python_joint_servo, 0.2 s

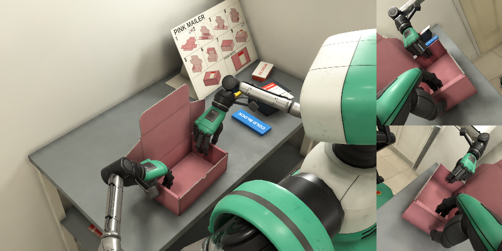R joints 39 28 -34 70 83 -86 -81, 488 -143 63, -1 11 -99, -14 98 11, 29, tips 15 25 124, 24 69 126, 6 69 125, -10 40 72, -21 39 60. L joints 41 40 -54 90 89 -60 -55, 456 83 63, 1 -12 -99, -14 98 -12, 20, tips 15 -33 123, 24 -68 125, 7 -69 125, -10 -36 67, -21 -39 57. Torso joints 378. Base. Camera -144 510 983, 55 -49 -67, -66 -75 0
right.servo_j([0.686, 0.495, -0.586, 1.229, 1.457, -1.495, -1.416])
right.gripper.move(0.029)
right.move_thumb(0.015, 0.025, 0.124)
right.move_index(0.024, 0.069, 0.126)
right.move_middle(0.006, 0.069, 0.125)
right.move_ring(-0.010, 0.040, 0.072)
right.move_little(-0.021, 0.039, 0.060)
left.servo_j([0.710, 0.704, -0.934, 1.564, 1.555, -1.038, -0.956])
left.gripper.move(0.020)
left.move_thumb(0.015, -0.033, 0.123)
left.move_index(0.024, -0.068, 0.125)
left.move_middle(0.007, -0.069, 0.125)
left.move_ring(-0.010, -0.036, 0.067)
left.move_little(-0.021, -0.039, 0.057)
torso.move(0.378)
base.move(0.000, 0.000, 0.000)

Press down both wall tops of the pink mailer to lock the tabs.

right.servo_j([0.686, 0.496, -0.579, 1.231, 1.467, -1.501, -1.414])
right.move_thumb(0.015, 0.025, 0.125)
right.move_index(0.024, 0.068, 0.126)
right.move_ring(-0.010, 0.041, 0.069)
right.move_little(-0.022, 0.039, 0.059)
left.servo_j([0.712, 0.707, -0.929, 1.570, 1.561, -1.043, -0.950])
left.gripper.move(0.024)
left.move_thumb(0.015, -0.028, 0.124)
left.move_ring(-0.010, -0.040, 0.066)
left.move_little(-0.021, -0.039, 0.059)
